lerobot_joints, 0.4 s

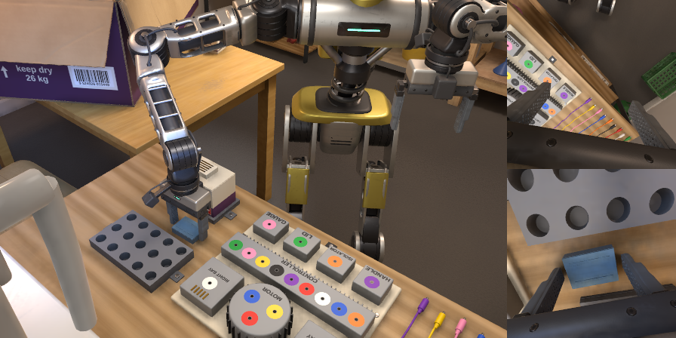R joints 71 69 -97 96 -100 66 61, 405 -382 21, 0 0 -100, -53 -85 0, 81. L joints 111 33 -89 105 110 -97 74, 392 99 322, 0 0 -100, 0 100 0, 110. Torso joints 421. Base. Camera 1165 -178 797, -79 -5 -62, -8 100 1
{"right_j1.pos": 70.6, "right_j2.pos": 68.9, "right_j3.pos": -97.0, "right_j4.pos": 95.7, "right_j5.pos": -100.4, "right_j6.pos": 65.9, "right_j7.pos": 61.2, "right_grip.pos": 74, "left_j1.pos": 110.7, "left_j2.pos": 32.9, "left_j3.pos": -88.7, "left_j4.pos": 105.1, "left_j5.pos": 110.2, "left_j6.pos": -97.4, "left_j7.pos": 73.8, "left_grip.pos": 100, "t1.pos": 420.6, "forward.pos": 0.0, "left.pos": 0.0, "turn_left.pos": 0.0}

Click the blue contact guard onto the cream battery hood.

{"right_j1.pos": 70.3, "right_j2.pos": 68.8, "right_j3.pos": -97.0, "right_j4.pos": 95.5, "right_j5.pos": -100.5, "right_j6.pos": 65.6, "right_j7.pos": 61.3, "right_grip.pos": 51, "left_j1.pos": 110.7, "left_j2.pos": 32.9, "left_j3.pos": -88.7, "left_j4.pos": 105.1, "left_j5.pos": 110.2, "left_j6.pos": -97.4, "left_j7.pos": 73.8, "left_grip.pos": 100, "t1.pos": 420.7, "forward.pos": 0.0, "left.pos": 0.0, "turn_left.pos": 0.0}
